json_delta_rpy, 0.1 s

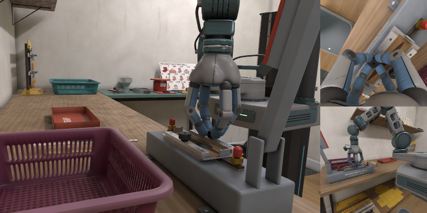R 468 254 99, 0 0 -100, 95 -31 0, 18, tips 0 -18 157, 18 0 157, 0 19 157, -19 0 157. Camera 871 663 230, -54 -83 -15, -84 54 3

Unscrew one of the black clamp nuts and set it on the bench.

{"arm": {"rotation": {"roll": 0.0, "pitch": 0.0, "yaw": 11.5}, "grip": 0.02}}
